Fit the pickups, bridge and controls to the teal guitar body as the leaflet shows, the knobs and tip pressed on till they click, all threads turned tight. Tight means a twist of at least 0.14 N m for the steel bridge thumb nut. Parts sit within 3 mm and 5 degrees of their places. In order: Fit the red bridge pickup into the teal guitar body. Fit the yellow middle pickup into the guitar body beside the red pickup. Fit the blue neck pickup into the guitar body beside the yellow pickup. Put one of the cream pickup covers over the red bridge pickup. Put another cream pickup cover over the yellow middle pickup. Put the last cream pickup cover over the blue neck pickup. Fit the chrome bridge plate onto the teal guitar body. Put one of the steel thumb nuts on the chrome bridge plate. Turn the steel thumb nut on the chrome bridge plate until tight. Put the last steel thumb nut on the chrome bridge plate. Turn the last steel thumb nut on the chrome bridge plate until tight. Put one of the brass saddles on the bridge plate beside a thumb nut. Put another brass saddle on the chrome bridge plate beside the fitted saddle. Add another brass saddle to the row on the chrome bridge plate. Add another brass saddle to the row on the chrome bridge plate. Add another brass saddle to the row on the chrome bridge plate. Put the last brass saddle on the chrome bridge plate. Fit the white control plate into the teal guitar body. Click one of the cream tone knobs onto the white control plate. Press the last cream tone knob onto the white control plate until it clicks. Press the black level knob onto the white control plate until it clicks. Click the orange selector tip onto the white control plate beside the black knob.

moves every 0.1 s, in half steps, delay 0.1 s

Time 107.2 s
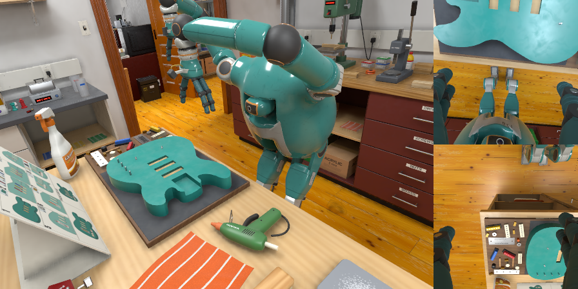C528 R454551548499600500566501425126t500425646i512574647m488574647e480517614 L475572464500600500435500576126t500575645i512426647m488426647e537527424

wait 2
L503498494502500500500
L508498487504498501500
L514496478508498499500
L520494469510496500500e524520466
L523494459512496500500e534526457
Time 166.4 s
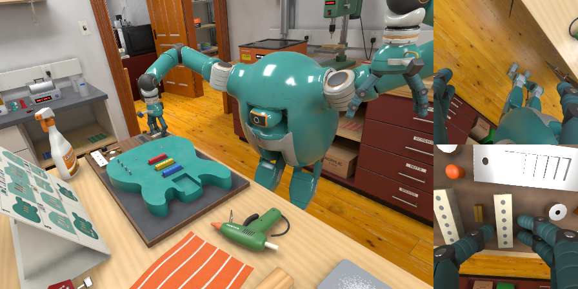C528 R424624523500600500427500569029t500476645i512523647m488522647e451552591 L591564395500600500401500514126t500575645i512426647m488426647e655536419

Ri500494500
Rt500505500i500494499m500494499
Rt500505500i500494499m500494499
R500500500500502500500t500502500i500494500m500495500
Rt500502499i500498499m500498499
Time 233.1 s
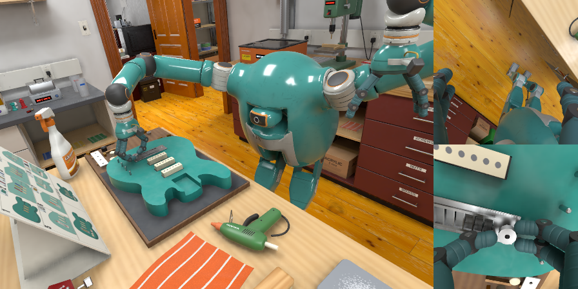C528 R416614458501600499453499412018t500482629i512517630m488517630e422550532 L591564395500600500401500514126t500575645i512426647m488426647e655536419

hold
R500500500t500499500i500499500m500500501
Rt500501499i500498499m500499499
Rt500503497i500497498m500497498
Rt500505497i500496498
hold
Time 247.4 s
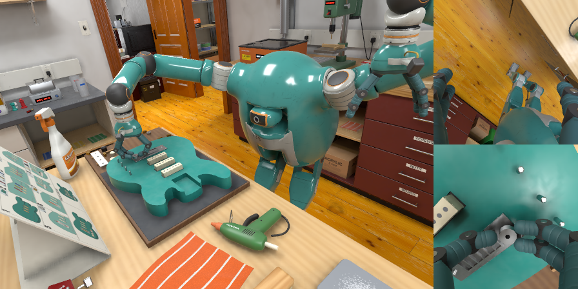C528 R416614457500600499401500490018t500482630i512517631m488517631e422548531 L591564395500600500401500514126t500575645i512426647m488426647e655535419

R498500502500386500500
R500500502500384500500
R500502502500384498500
R498504500500404500500t500506500i500495500m500495500
R498504500500448500500e501498496
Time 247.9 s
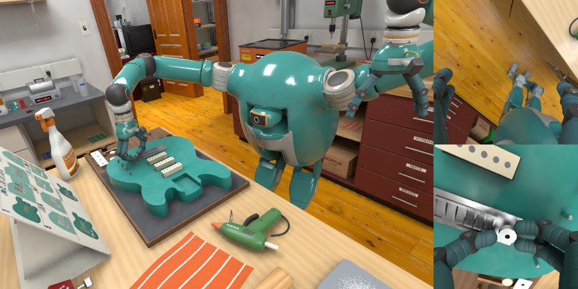C528 R416614457500600499461499408018t500482630i512517631m488517631e422550532 L591564395500600500401500514126t500575645i512426647m488426647e655536419

Rt500502500i500495500m500495500
Rt500500498i500499499m500500499
Rt500502497i500498498m500498498
Rt500505497i500497498m500497498
R500498500500518500500t500506497
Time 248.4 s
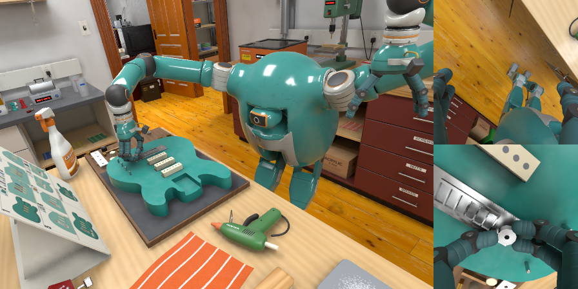C528 R416615457500600499475499403014t500484629i512515630m488514630e422550531 L591564395500600500401500514126t500575645i512426647m488426647e655536419

R500498500500564500500i500496498
R502498498500602500500m500496498
R503498496500616502500t500505498e502492500
R501498496500618502500
R501498496500618500500
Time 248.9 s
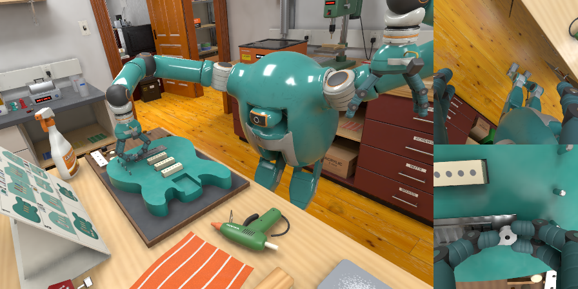C528 R416615457500600499415500448011t500485629i512513630m488513630e422549531 L591564396500600499401500514126t500575645i512426647m488426647e655536419

R501498496500618500500e502492498
R501498496500618500500
R498498498500618502500
R498498498500618502500
R498498498500618500500e503490494
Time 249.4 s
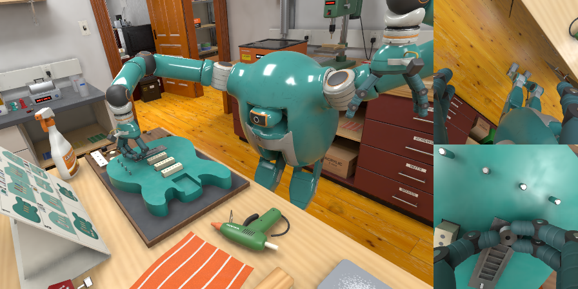C528 R416615457500600499416501554011t500486629i512513630m488513630e423548530 L591564395500600500401500514126t500575645i512426647m488426647e655536419

R498498498500618500500
R498498498500618502500
R496498499500618500500
R496498499500620500500e502492498
R498498500500618500500
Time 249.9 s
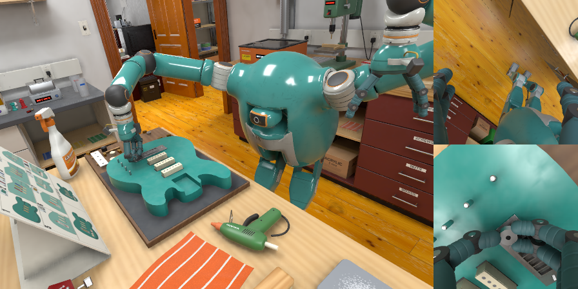C528 R416615456501600499512501599011t500486629i512514630m488514630e423547530 L591564395500600500401500514126t500575645i512426647m488426647e655536419

R498498500500618500500
R498498502500618500500e502492498
R498498502500618500500
R500496500500618500500
R500496500502618500500t500503499i500495498m500495498e503492496
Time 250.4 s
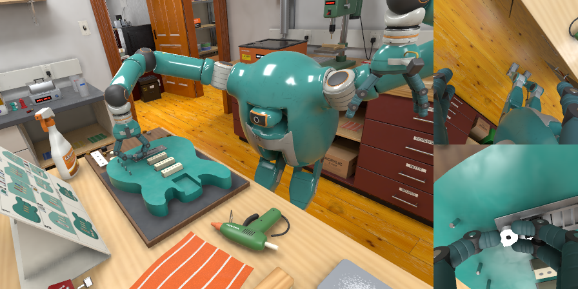C528 R415615457501600498595500532011t500486629i512514631m488514631e423545530 L591564395500600500401500514126t500575645i512426647m488426647e655536419

R500496500502618500500
R500496500500618502500
R500498500498618502500e504488501
R500498500498618500500
R500496500500618500500
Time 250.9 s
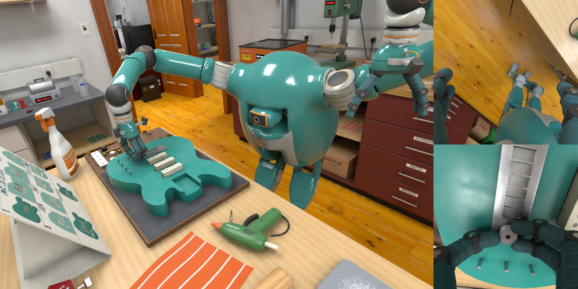C528 R415615457500600498570499429011t500486630i512514631m488513631e424543530 L591564396500600500401500514126t500575645i512426647m488426647e655536419

R500496500500600500500
R498496498500554500500
R498496498500516500500
hold
hold
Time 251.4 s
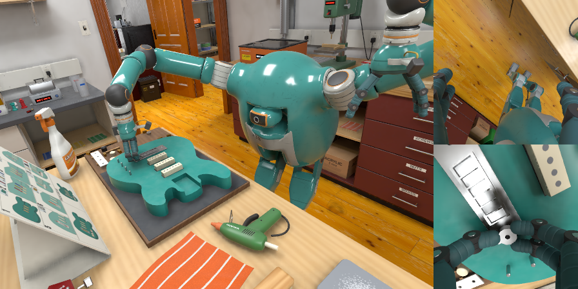C528 R416615458500600499519499402010t500486630i512513631m488513631e424542530 L591564396500600500401500514126t500575645i512426647m488426647e655536419

Rt500502499i500498498m500498498
Rt500501500i500499500m500499500
Rt500499500i500501500m500501500
Rt500497500i500503500m500503500
R498498500t500497499i500504499m500504499
Ri500503499
Rm500502500
Rm500501500
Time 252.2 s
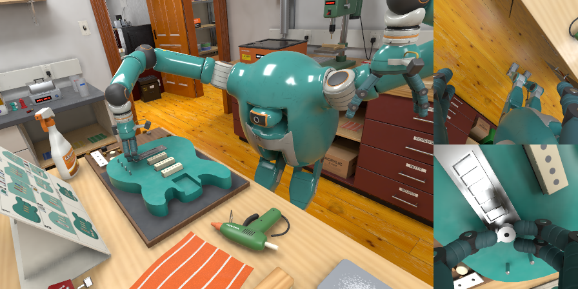C528 R415614457500600499520499402018t500482629i512517631m488516631e424542530 L591564395500600500401500514126t500575645i512426647m488426647e655536419

R500500500500494500500
R500498500500480500500
R500498500500456500500e502496500
R498498500500420500500
R498500498500394500500
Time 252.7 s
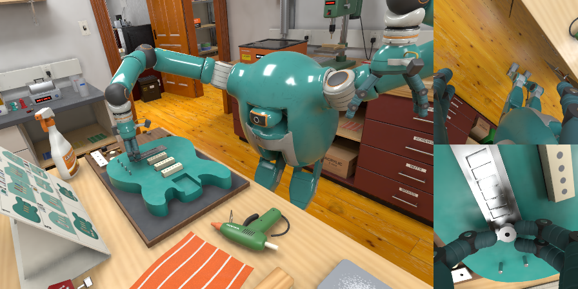C528 R415614457500600499543499410019t500482629i512517631m488517631e425542530 L591564395500600500401500514126t500575645i512426647m488426647e655536419

R498500498500386498500
R500500498502386498500
R500500498500386500500e498504498
R500500498500386500500
R500500498500384500500
